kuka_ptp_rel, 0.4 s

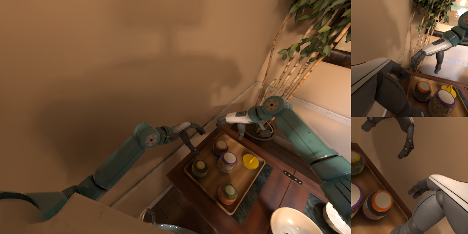R joints 56 16 -48 58 73 -69 -52, 549 -82 107, 0 0 -100, 25 97 0, 84, tips 15 -3 124, 21 96 126, 4 96 125. L joints 8 17 -22 113 39 -53 44, 433 34 145, 0 -79 -61, -100 1 0, 84, tips 15 3 124, 21 -96 125, 4 -96 125. Torso joints 474. Base. Camera 101 25 622, 65 22 -73, 31 -95 0

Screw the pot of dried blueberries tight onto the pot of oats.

R: PTP_REL {A1 0.59, A2 -1.28, A3 -1.38, A4 0.07, A5 5.60, A6 -8.33, A7 -14.59}
L: GRIP(84.2)
